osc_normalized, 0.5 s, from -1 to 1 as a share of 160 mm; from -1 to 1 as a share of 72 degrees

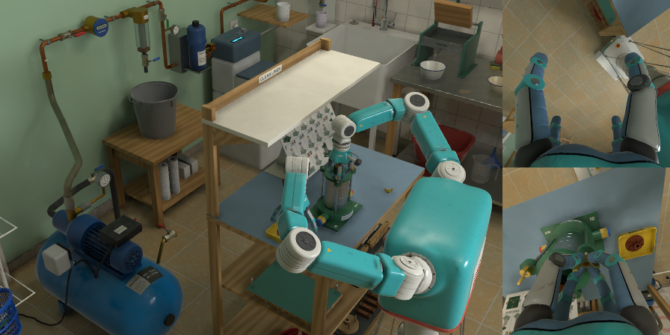R 436 -273 222, 0 1 -100, 94 35 1, 11, tips 0 -12 123, 12 0 123, 0 12 123, -12 0 124. L 417 179 312, 0 0 -100, 0 -100 0, 126, tips 0 73 123, 73 0 123, 0 -73 123, -73 0 123. Base. Camera -155 1532 1486, 39 -74 -55, -88 -47 0

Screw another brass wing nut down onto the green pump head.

[0.000, -0.004, -0.052, 0.000, 0.000, 0.000, 0.99, 0.000, -0.007, 0.001, 0.011, -0.006, 0.007, -0.006, 0.017, 0.011, -0.016, -0.006, 0.011, 0.000, 0.000, 0.000, 0.000, 0.000, 0.000, -1.00, 0.000, 0.000, 0.000, 0.000, 0.000, 0.000, 0.000, 0.000, 0.000, 0.000, 0.000, 0.000, 0.000, 0.000, 0.000]
